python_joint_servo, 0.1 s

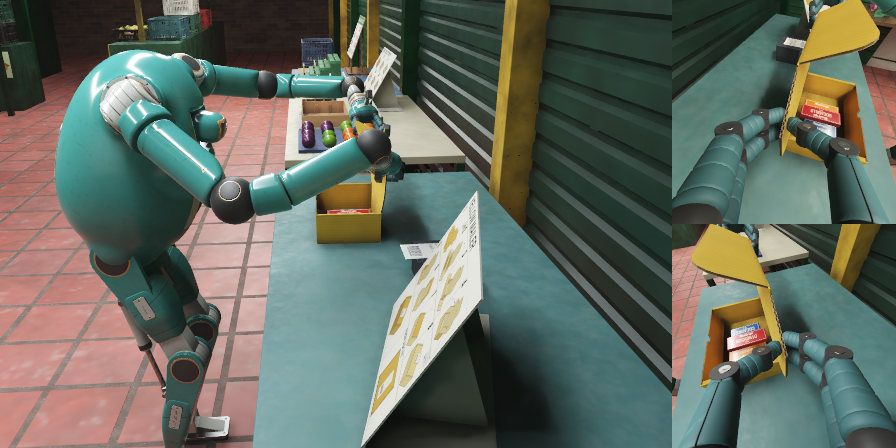R joints 56 44 -14 76 99 -76 36, 599 -150 983, 20 84 -50, 97 -25 -3, 0, tips 0 -10 145, 12 6 146, -12 7 147. L joints 65 64 -44 76 130 -60 25, 595 192 982, 21 -83 -51, -96 -27 4, 0, tips 0 10 145, 12 -5 145, -12 -6 147. Torso joints 463. Base. Camera 454 -1526 1410, 1 93 -37, 100 -2 -1
right.servo_j([0.982, 0.762, -0.246, 1.335, 1.736, -1.325, 0.637])
right.gripper.move(0.000)
right.move_thumb(0.000, -0.010, 0.145)
right.move_index(0.012, 0.006, 0.146)
right.move_middle(-0.012, 0.007, 0.147)
left.servo_j([1.126, 1.109, -0.771, 1.325, 2.264, -1.048, 0.431])
left.gripper.move(0.000)
left.move_thumb(0.000, 0.010, 0.145)
left.move_index(0.012, -0.005, 0.145)
left.move_middle(-0.012, -0.006, 0.147)
torso.move(0.463)
base.move(0.000, 0.000, 0.000)

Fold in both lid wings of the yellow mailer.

right.servo_j([0.857, 0.822, -0.247, 1.608, 1.578, -1.121, 0.950])
right.move_thumb(0.000, -0.002, 0.142)
right.move_index(0.012, 0.001, 0.144)
right.move_middle(-0.012, -0.002, 0.143)
left.servo_j([1.061, 1.242, -0.813, 1.605, 2.144, -0.728, 0.717])
left.move_thumb(0.000, 0.003, 0.142)
left.move_index(0.012, -0.002, 0.144)
left.move_middle(-0.012, 0.001, 0.143)
